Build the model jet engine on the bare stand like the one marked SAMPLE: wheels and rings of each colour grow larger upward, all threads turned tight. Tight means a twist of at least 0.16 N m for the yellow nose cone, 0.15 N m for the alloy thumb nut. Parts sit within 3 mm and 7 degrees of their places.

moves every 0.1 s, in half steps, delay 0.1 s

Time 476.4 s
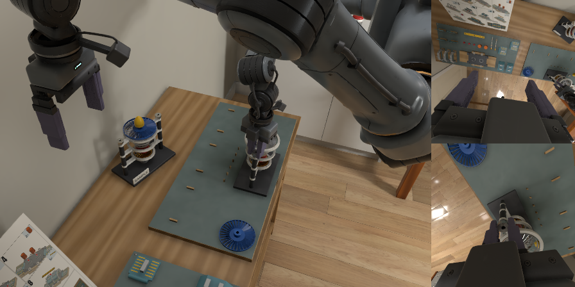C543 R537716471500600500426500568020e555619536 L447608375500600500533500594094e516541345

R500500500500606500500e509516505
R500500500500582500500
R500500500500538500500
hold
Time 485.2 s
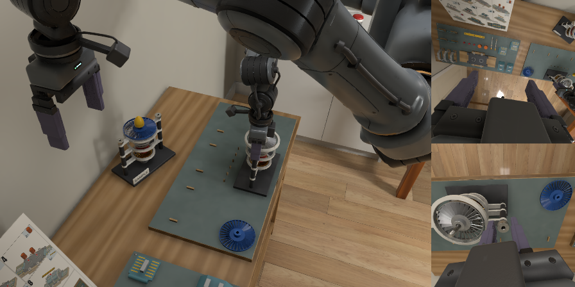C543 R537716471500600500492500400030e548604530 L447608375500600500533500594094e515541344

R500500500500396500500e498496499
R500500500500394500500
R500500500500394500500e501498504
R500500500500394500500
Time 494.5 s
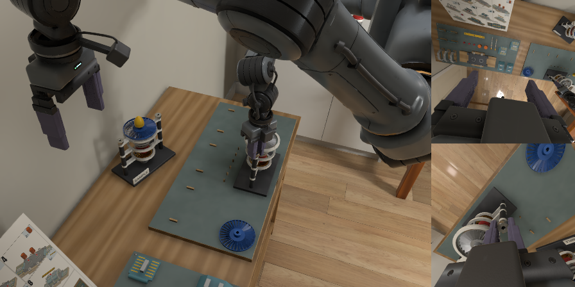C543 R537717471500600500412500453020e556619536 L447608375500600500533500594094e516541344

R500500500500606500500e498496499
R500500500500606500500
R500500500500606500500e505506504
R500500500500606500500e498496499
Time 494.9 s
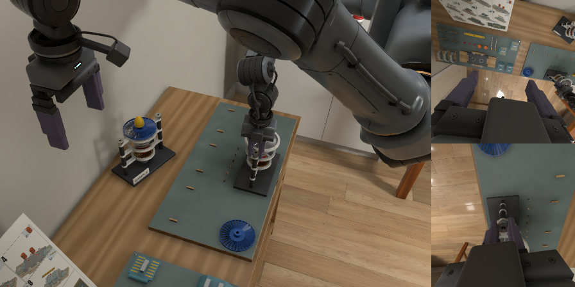C543 R537717471500600500405500533020e556620536 L447608375500600500533500594094e516541344

R500500500500606500500e496494499
R500500500500606500510
R500500500500606500500e498496499
R500500500500598500500
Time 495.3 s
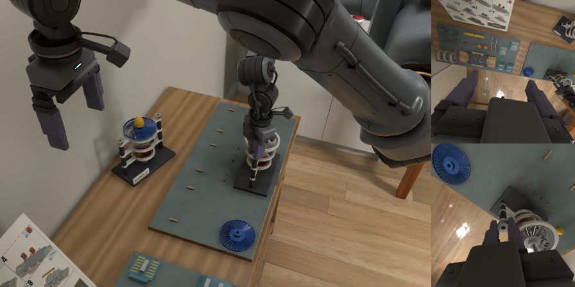C543 R537717471500600500459500591020e556620537 L447608375500600500533500594094e516541345

R500500500500560500500e500500500
R502500501500520500500
hold
R500500500500500500500
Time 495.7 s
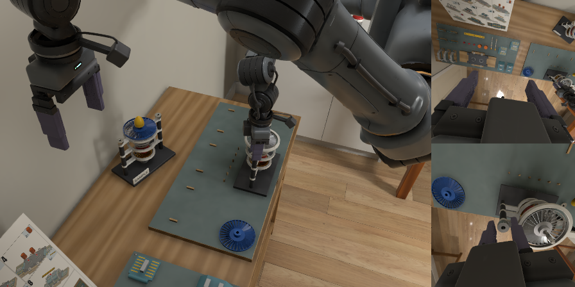C543 R537717471500600500495500600030e556619536 L447608375500600500533500594094e516541344

hold
hold
R500500500500454500500
R500500500500408500500
R500500500500396500500e487476494
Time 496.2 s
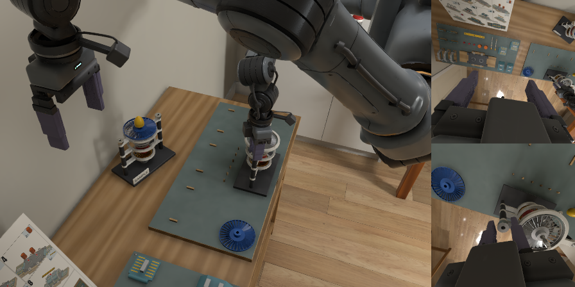C543 R537717471500600500471500596030e555619536 L447608375500600500533500594094e516541345

R501500498500396500500
R498500499500394500500
R500500500500394500500e487474494
R500498500500394500500
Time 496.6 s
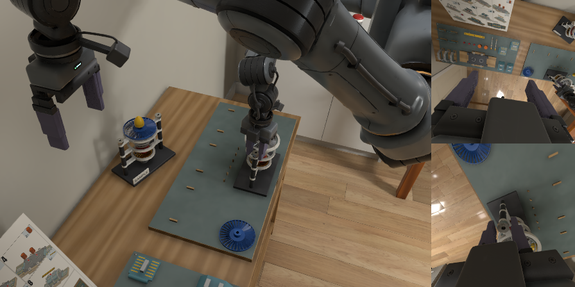C543 R537717471500600500411500545030e553614535 L447608375500600500533500594094e516541345

R500498500500392500500
R500500500500394500500
R500500500500394500500e489478490
R500500500500394500500
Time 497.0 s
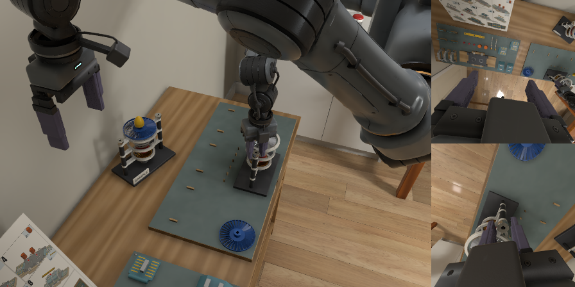C543 R537717471500600500406500465030e550609533 L447608375500600500533500594094e516541345

R500500500500394500500e487472489
R502500501500394500500
R500500500499396502500
R501500498499394502500e496490494
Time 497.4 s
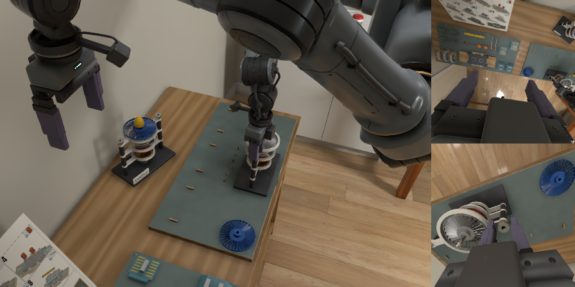C543 R537717471500600500462500407030e547604530 L447608375500600500533500594094e516541344

R500500500500394500500
R500500500500394500500e500498500
R497500501500394500500e502504501
R500500500500394500500e499498497
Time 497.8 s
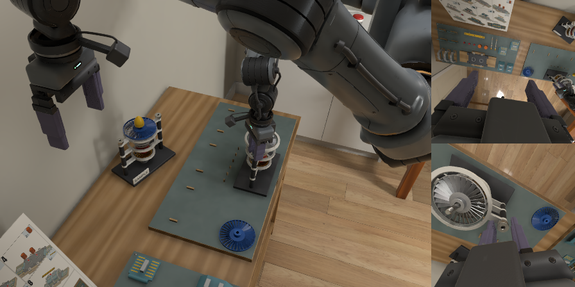C543 R537717471500600500542500409030e546602529 L447608375500600500533500594094e516541344

R500500500500394500500e501504498
R502500501500394500500e501502498
R500500500500394500500e501502503
R498500499500394500500
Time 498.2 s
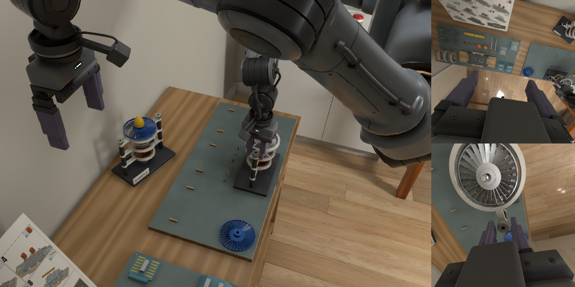C543 R537717471500600500595500469030e546602529 L447608375500600500533500594094e515541344

R500500500500394500500e501502503
R500498500500394500500
R502500501500394500470
R498500499500394500500
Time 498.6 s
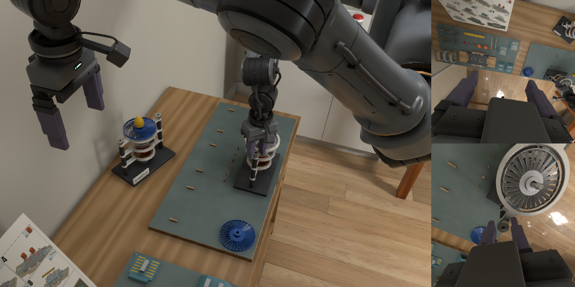C543 R537717471500600500587500549030e546601529 L447608375500600500533500594094e516541345

R500500500500410500500
R500500500500486500500
R499500502500566500500
R500500500500600500500
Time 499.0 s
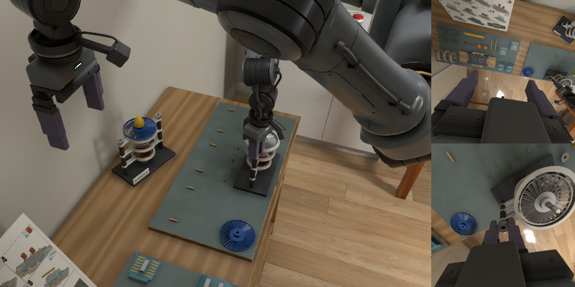C543 R537717471500600501561500579021e545598526 L447608375500600500533500594094e516541345

R500500500500606500500
R500500500500606500500
R500500500500606500500
R500500500500606500500
